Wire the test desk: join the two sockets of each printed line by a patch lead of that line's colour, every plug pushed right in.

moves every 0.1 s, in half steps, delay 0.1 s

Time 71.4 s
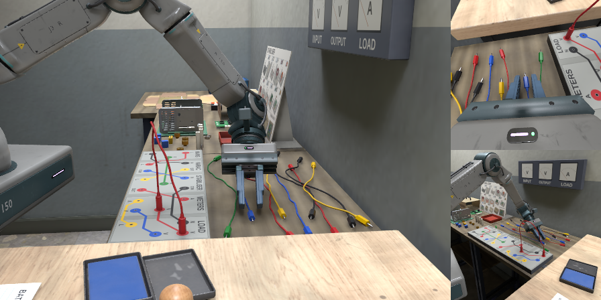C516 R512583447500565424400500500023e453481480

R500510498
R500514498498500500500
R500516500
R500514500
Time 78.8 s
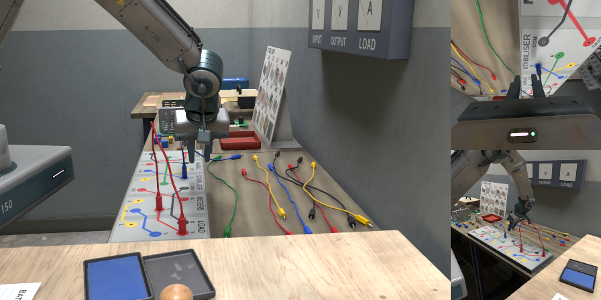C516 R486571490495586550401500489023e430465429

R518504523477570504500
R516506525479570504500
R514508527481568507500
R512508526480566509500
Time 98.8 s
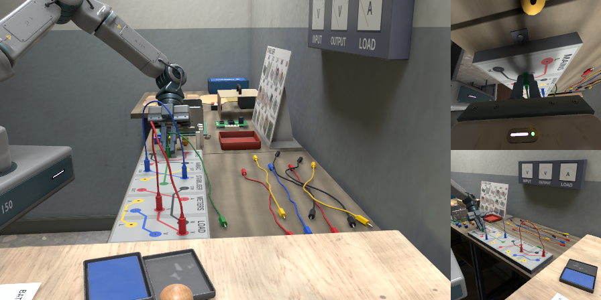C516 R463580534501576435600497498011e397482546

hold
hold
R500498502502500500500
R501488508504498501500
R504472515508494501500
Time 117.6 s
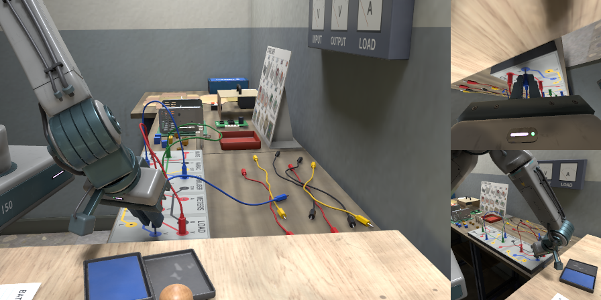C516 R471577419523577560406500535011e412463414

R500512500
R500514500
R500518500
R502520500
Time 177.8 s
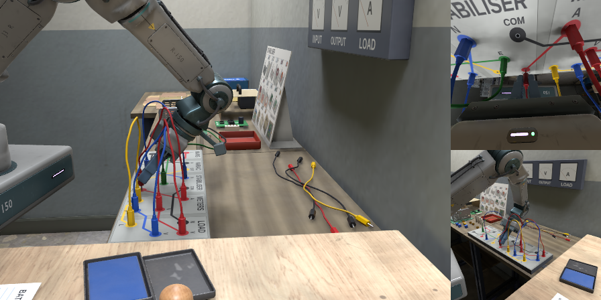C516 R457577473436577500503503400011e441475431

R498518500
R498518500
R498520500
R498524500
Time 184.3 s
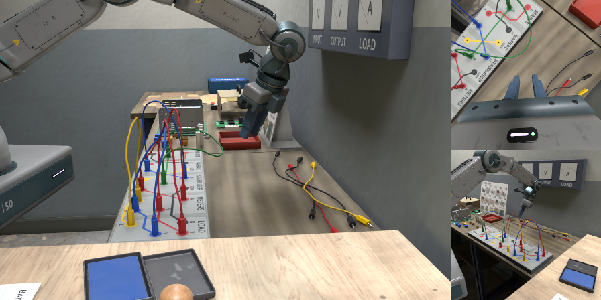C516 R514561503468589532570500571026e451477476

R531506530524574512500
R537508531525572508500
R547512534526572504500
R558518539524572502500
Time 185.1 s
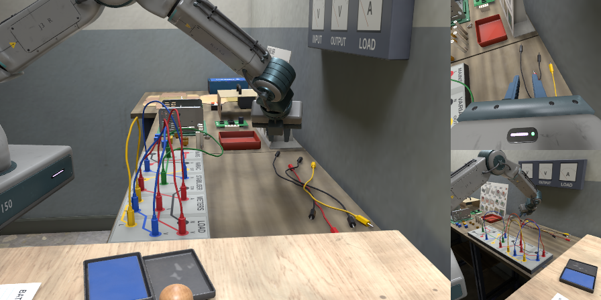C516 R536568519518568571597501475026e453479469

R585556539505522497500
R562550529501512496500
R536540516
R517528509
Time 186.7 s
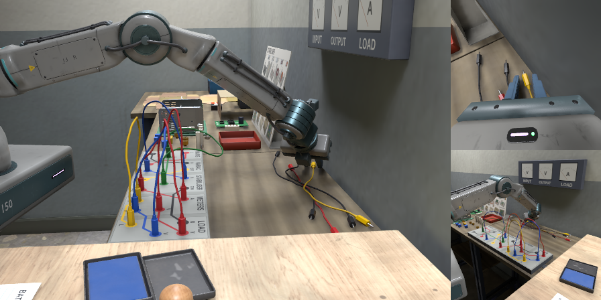C516 R557587528532564569591500458025e463504475

hold
hold
R498500500
R494490497
R487478494498498502500
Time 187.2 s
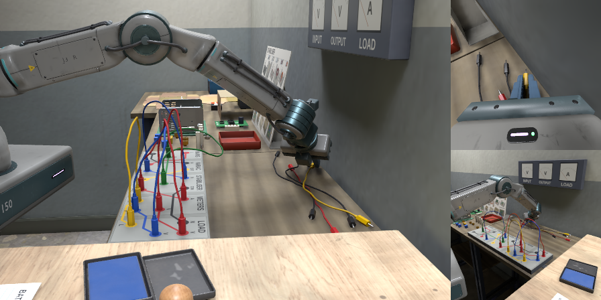C516 R557587528532564569591500458010e463504475

R465460482493496503500
R440448469487494506500
R416442457481490507500
R403444451476486510500
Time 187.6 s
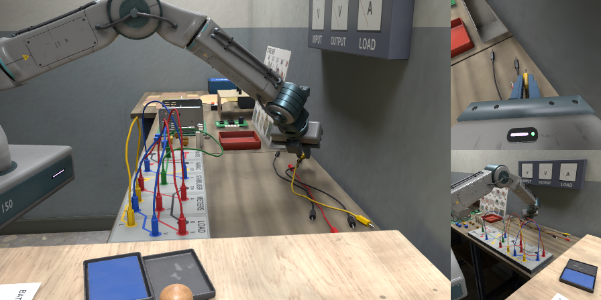C516 R548578523529570566592500461010e459492474

R396444445472482511500
R396444443467478513500
R400442446461474512500
R406442447456470511500
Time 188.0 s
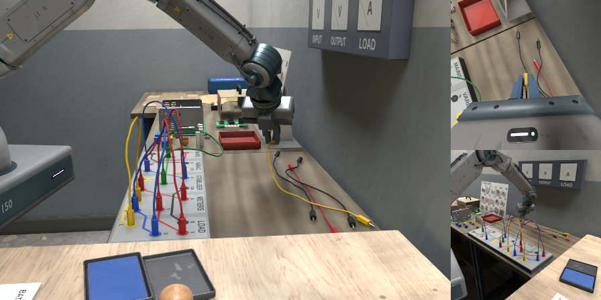C516 R527566512515584553596499474010e446471475

R412440446450466510500
R418440447446464507500
R420442448446464505500
R418444447447464501500
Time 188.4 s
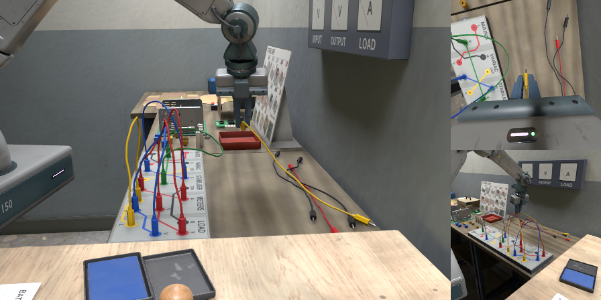C516 R509554501502598522600499498010e432457483

R412450444450464497500
R406454445452466494500
R402462446455468492500
R397470450459470491500
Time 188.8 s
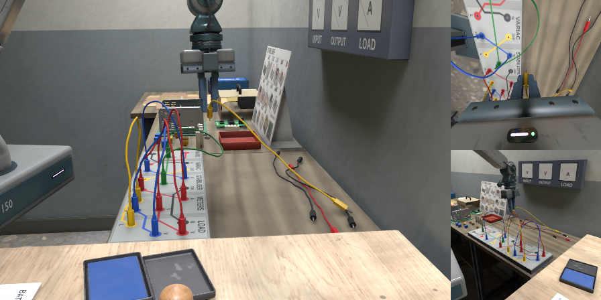C516 R490544490504599488597499523010e413446487

R394484455462470487500
R392496465464470486500
R397516486468470486500
R406536506470470485500
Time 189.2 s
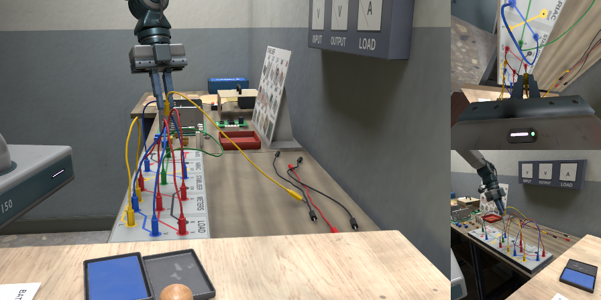C516 R467541481518592464590500544010e391437481

R422560527474472485500
R440576544478474486500
R463590548484476489500
R483596542488480490500e543536617
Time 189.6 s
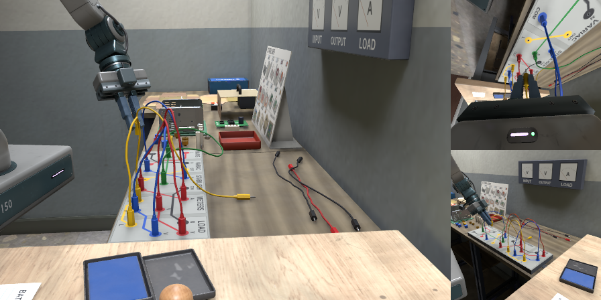C516 R452555487536581454579500561010e386436483

R502588523493486493500
R515570505497492495500
R520546491
R515526486500498500500
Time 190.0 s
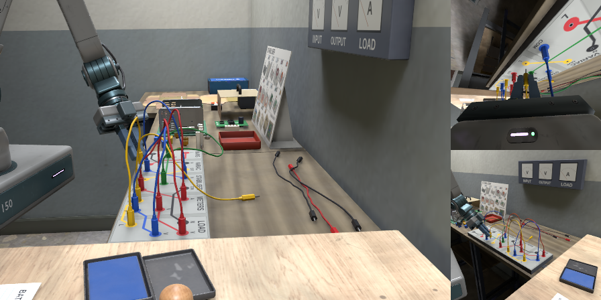C516 R453572491543577453573500568010e395444505

R508510491
hold
hold
hold
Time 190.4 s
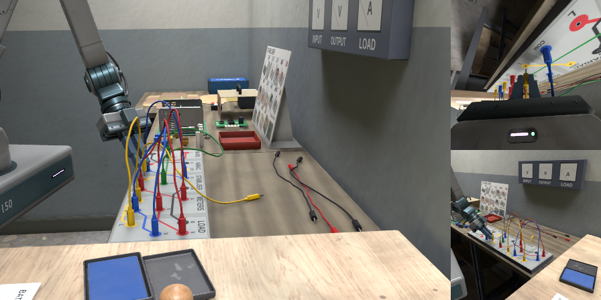C516 R454574490544577453573500569010e398447508

R500500500500500500504
R502502500497500504500
R502506500493500507500
R502508500
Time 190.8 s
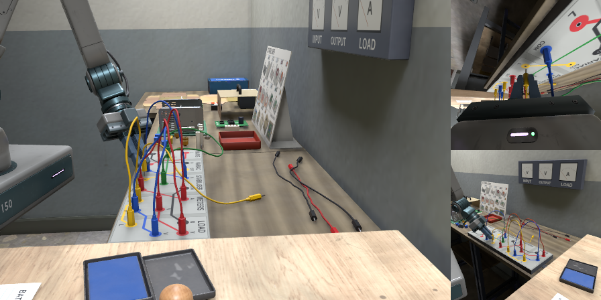C516 R455575490543577452573502569011e398447509

R500510500
R500512498
R500512498
R500512500
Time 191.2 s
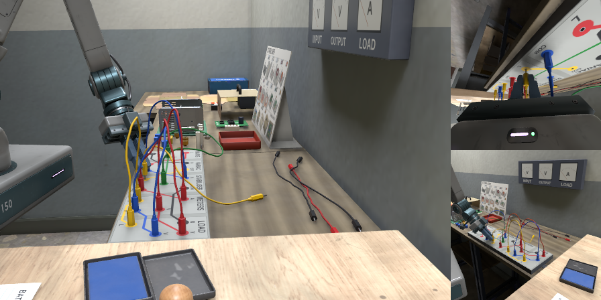C516 R455577490541577451573505569011e400449511

R500512500
R502516500
R502518500502500502500
R502518498
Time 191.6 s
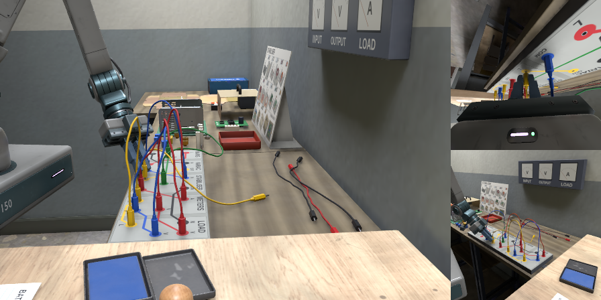C516 R455578490542576450573505569011e401450513

R502522498
R500526498
R500530498
R502532498
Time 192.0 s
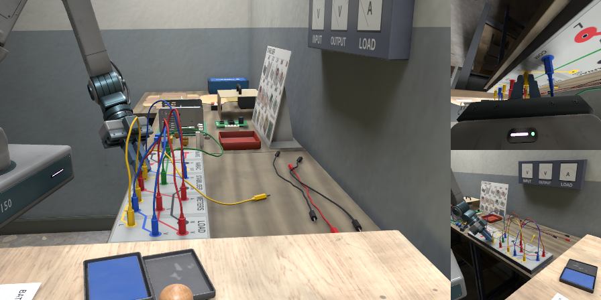C516 R455579490543575450573504569011e401451515

R502498500500500502500
hold
hold
hold
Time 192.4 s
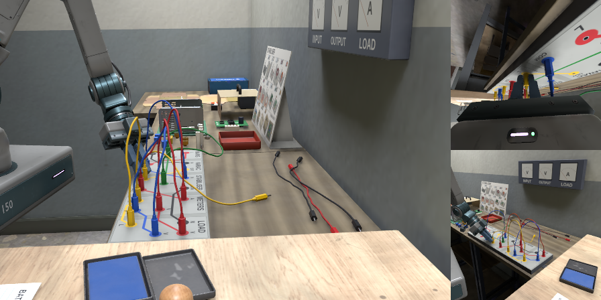C516 R455580490542575450573505568011e401452515

hold
hold
R502502500
R502510500
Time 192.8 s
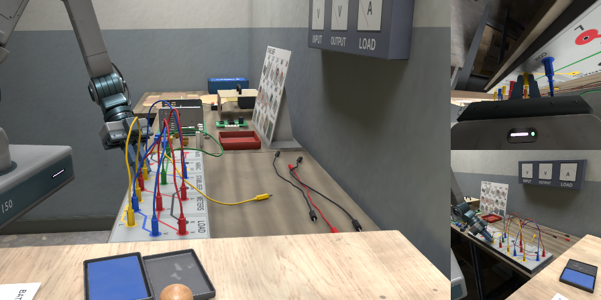C516 R455580490542575450573505568011e401452515

R502516500
R502522498
R502524498
hold
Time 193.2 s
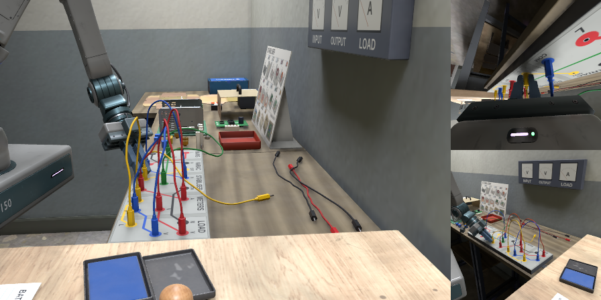C516 R454580490544573448573505568011e401453517

hold
R504524499505500505500
hold
hold
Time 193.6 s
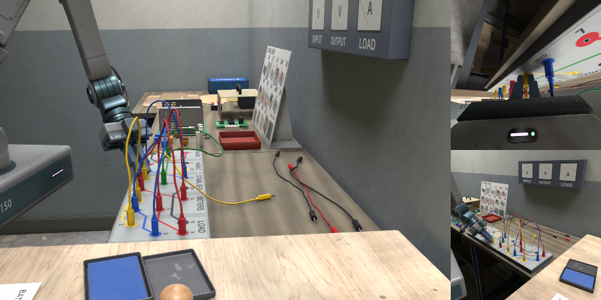C516 R454580490544573448573504568011e401453518

hold
hold
hold
hold
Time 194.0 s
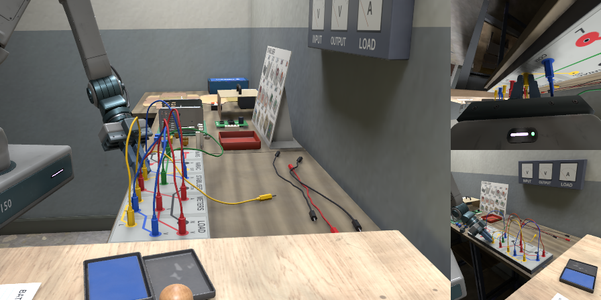C516 R454580490544573448573504568011e401453518

hold
R504514499505498505490
R502504498505498505515
R502502498503500505500
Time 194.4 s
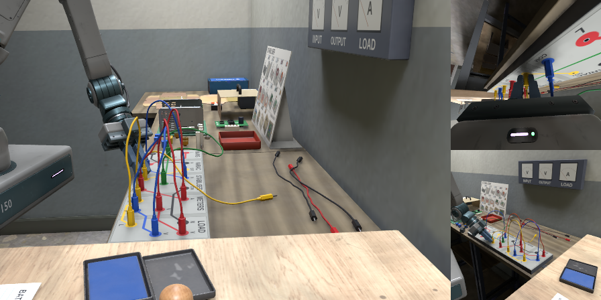C516 R454580490544574449573504569011e401453517

hold
hold
R500498500
R500488500502500498500
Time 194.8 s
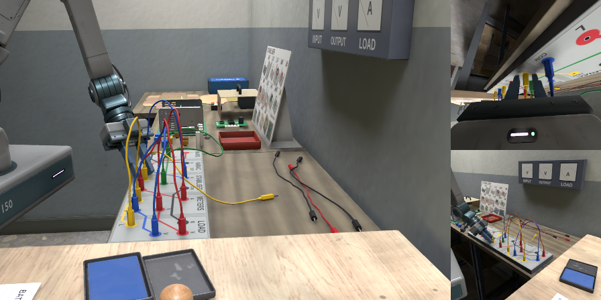C516 R455580490543575449573505568026e401453516

R502472498
R499444496502502498500
R495420493504504499500
R488402488508512501500
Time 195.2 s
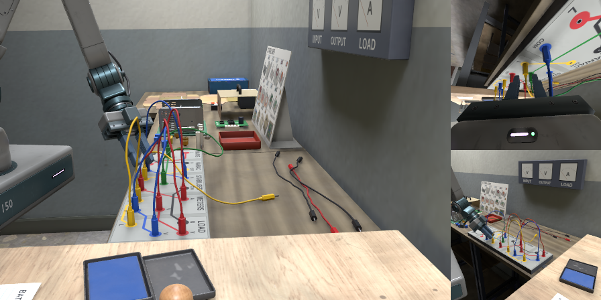C516 R455571489543575450573503568026e398448510

R485394483513522506500
R496402477522534512500
R515418472530544515500
R542438471534548516500
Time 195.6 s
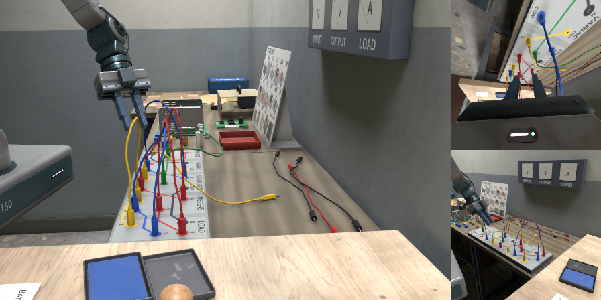C516 R453550485530583454585499553026e386436484

R565452475536548516500
R585470478538544513500
R597488480539542511500
R606510484535538506500
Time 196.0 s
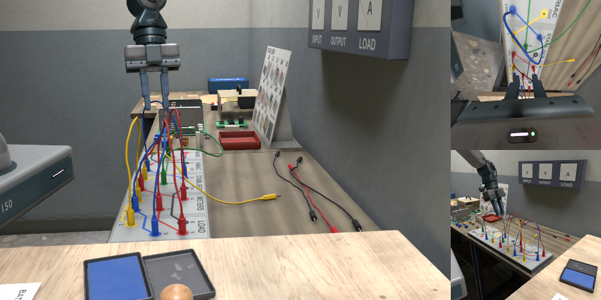C516 R468541480507596472598499521026e390436480

R611528491534534504500
R609544494533532500500
R607556494535532498500
R598566495539534495500
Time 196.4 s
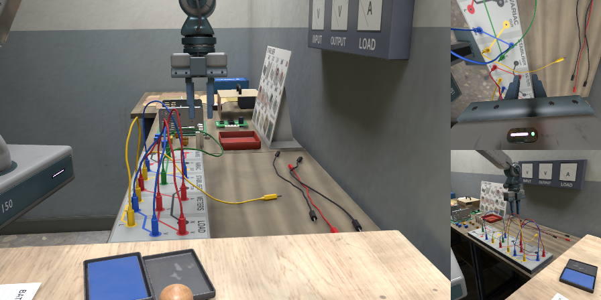C516 R491547478500600496600500496026e411444485

R590570495542536493500
R578568495547540488500
R566564493549542484500
R553560489550544478500
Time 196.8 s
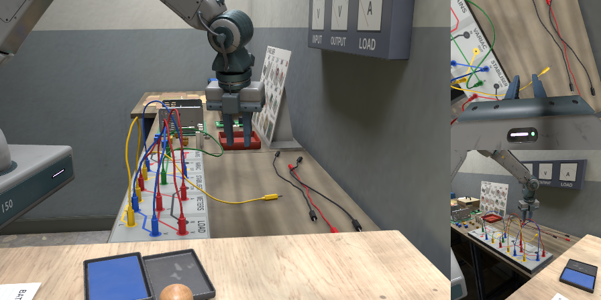C516 R510562477509596526595500468026e431455478

R543556487549544476500
R533554487545540475500
R526554490539536474500
R517550493530530477500e519532428
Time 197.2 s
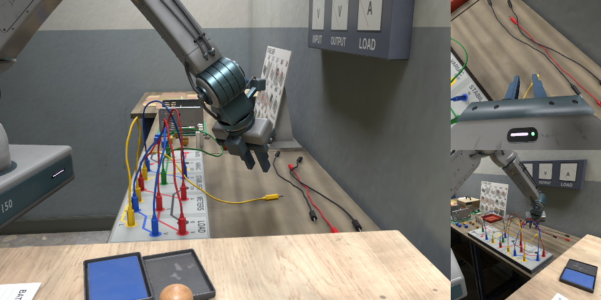C516 R519573473536579550581500441026e438462460

R509546495521522483500e519532447
R502536500512514490500
R500528500505508495500
hold
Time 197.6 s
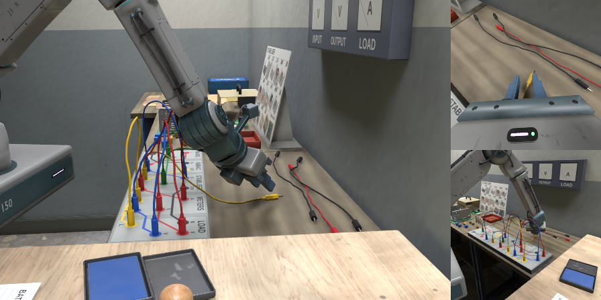C516 R521582472552567553571500430026e442468448

R500504502
hold
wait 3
R498500502
hold
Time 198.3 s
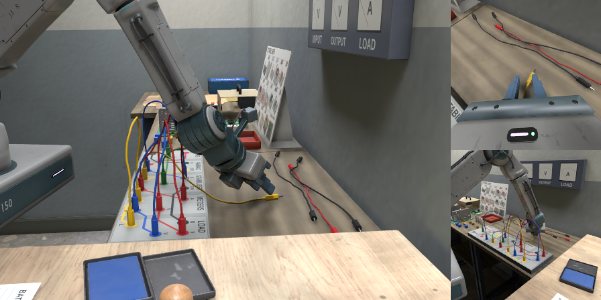C516 R521583472552567553571500430026e443469447

hold
hold
R504500501502504498500
R508500499502508498500
R513500498502512498500
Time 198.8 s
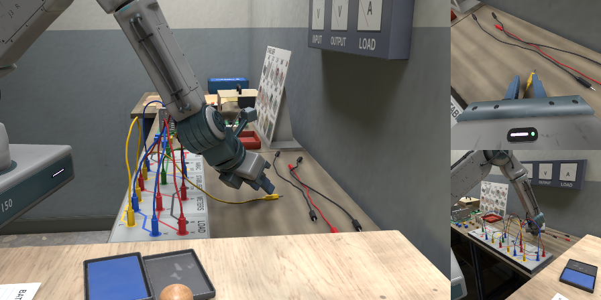C516 R521583472553567553570500429026e443469447

R514500500503516496500
R512500500503514496500
R508500499502508498500
R506498499500504498500
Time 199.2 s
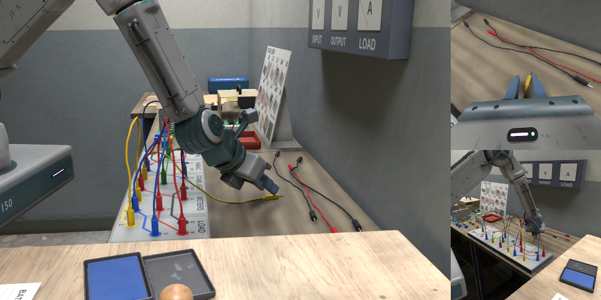C516 R524583472559565548563500423026e443470447

hold
hold
hold
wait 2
R500506498
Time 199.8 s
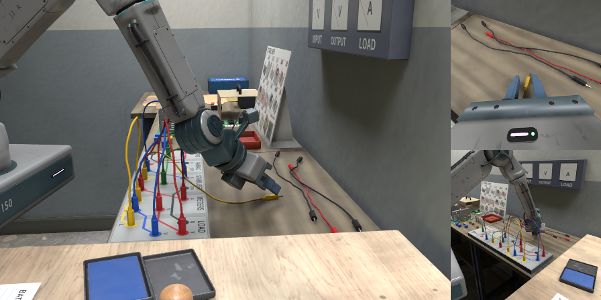C516 R525583472560564547562500421026e443470447

R500510498
R500514498
R500514500
R500514500
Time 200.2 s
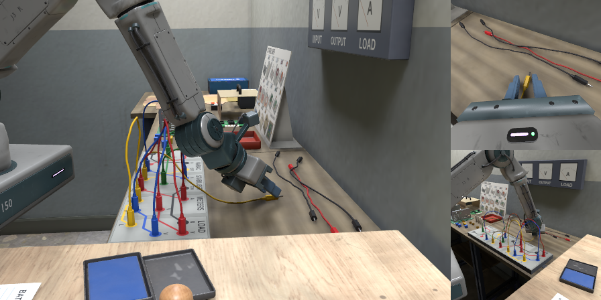C516 R525585472560564547562500421026e444471447

R500512500
hold
R500504500500500500474
R500502500
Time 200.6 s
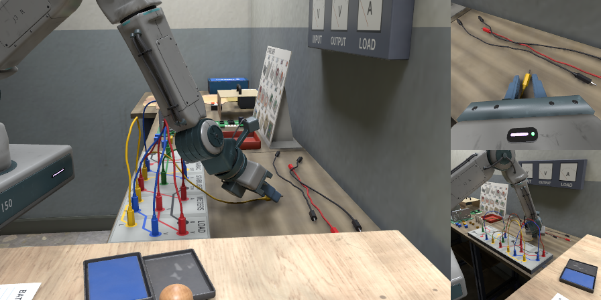C516 R525587472560564547562500421026e445473447

hold
hold
R500500500
R500490500500500502500
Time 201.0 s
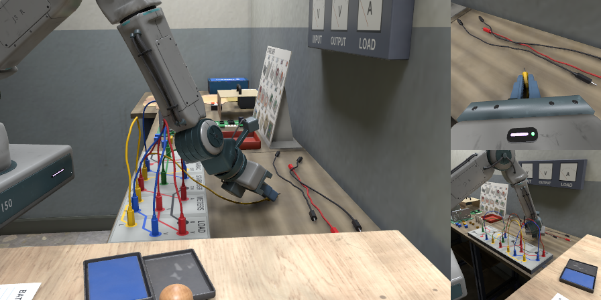C516 R525587472560564548562500422010e445473447

R498476502497498506500
R491454505492494511500
R482440509487490516500
R476432510482486521500
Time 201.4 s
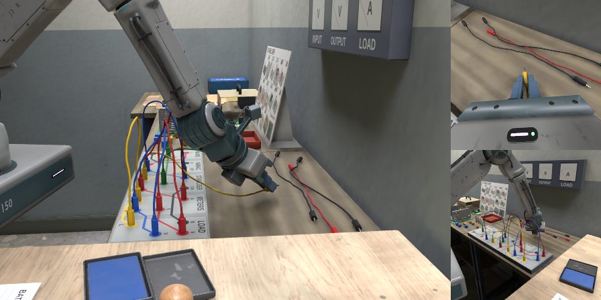C516 R524580473555569547564501423010e442468448

R472430511477486525500
R465426514473484528500
R458420517468482531500
R446414519466484533500
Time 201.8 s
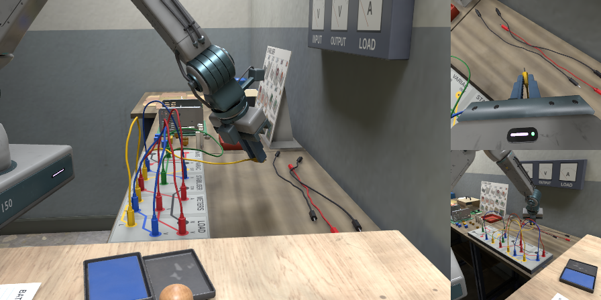C516 R517565475537585539572500431010e433456461

R437410522464488532500
R426410528466492531500
R419416537469496527500
R418422551469500525500
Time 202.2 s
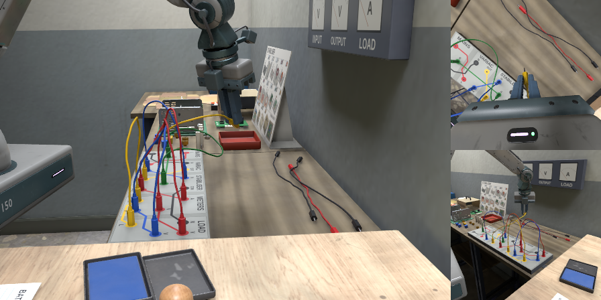C516 R503546480515597518578500437010e420447478

R422430566467502527500
R429450579464502532500
R440476587459500536500
R459522584457502539500
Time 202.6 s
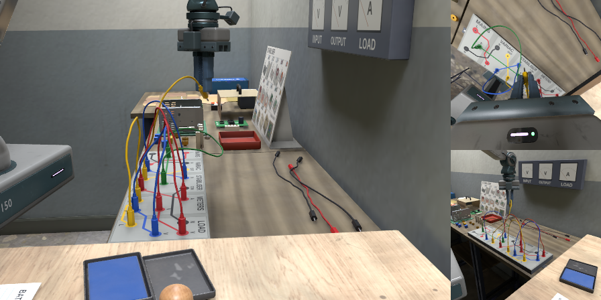C516 R488533494495600494577500436010e409443487

R473562576457504539500
R485594560461506536500
R491608543467506529500
R488616524474506524500
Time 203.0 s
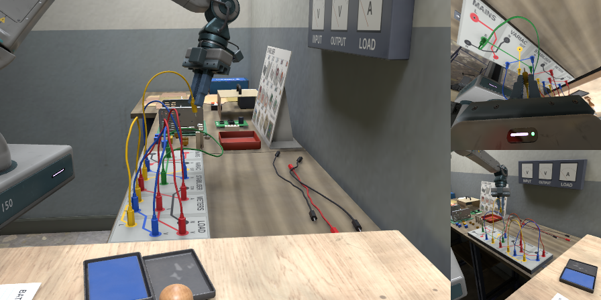C516 R483547509469589465575500434010e421457506

R484616509478506521500
R479598494485504516500
R474574483492504509500
R477546480497502504500
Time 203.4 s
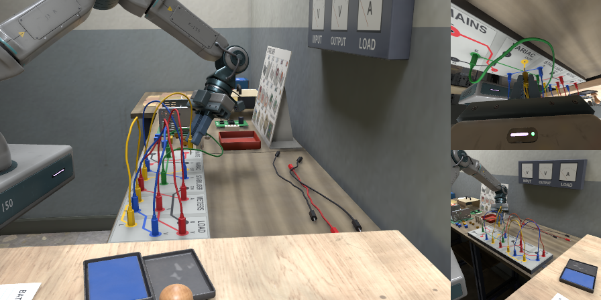C516 R479569510456578454572500431010e432475518

R484526485498500502500
R493510493
R496502497
hold
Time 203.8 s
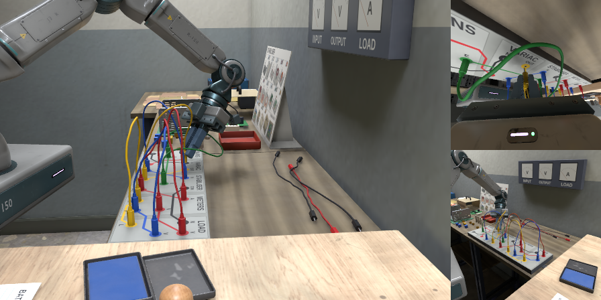C516 R476575508455576453572500431010e433477519

hold
hold
hold
R500500498500500498504
R502500498499500496500
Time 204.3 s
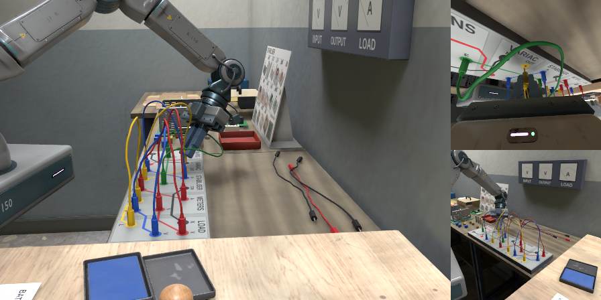C516 R476574507455576454572500431010e433477519

R503500496497500495500
R500504498
R500510500
R500512500
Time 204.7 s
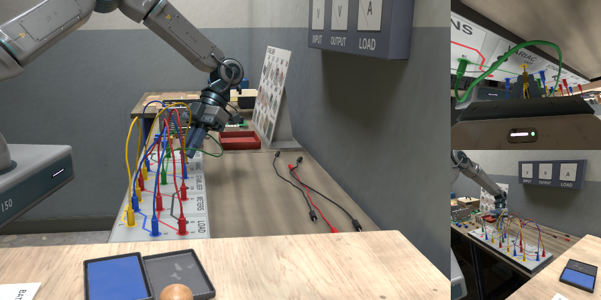C516 R477575507457577452572497431011e433477519

R500512500
R500512500500500498500
R500514500
R500516500
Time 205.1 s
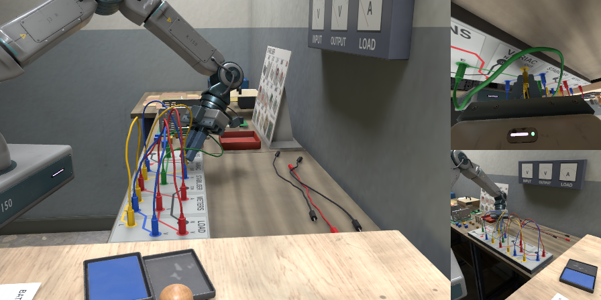C516 R476577507457577452572497431011e433478520

R500520500
R500520498
R500524498
R500528498
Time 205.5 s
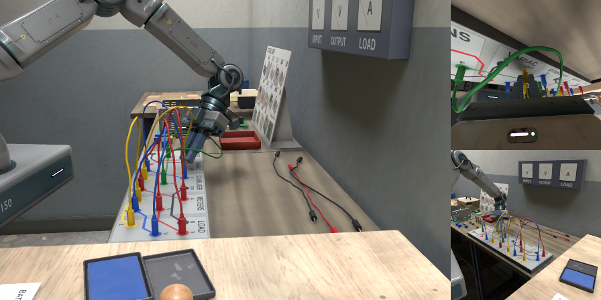C516 R476578507457576452572497431011e434479521

R500530498
R500534498
R500538498
R500540498
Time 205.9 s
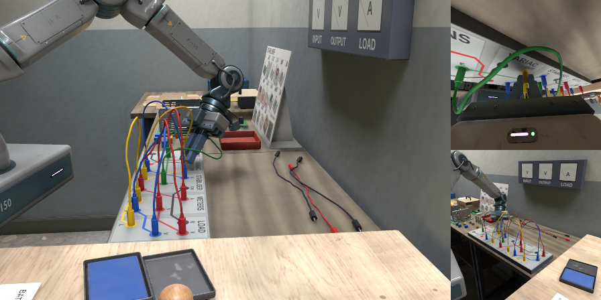C516 R476578507456576451572497431011e434480521

R500540498
R502502498502500498500
hold
hold
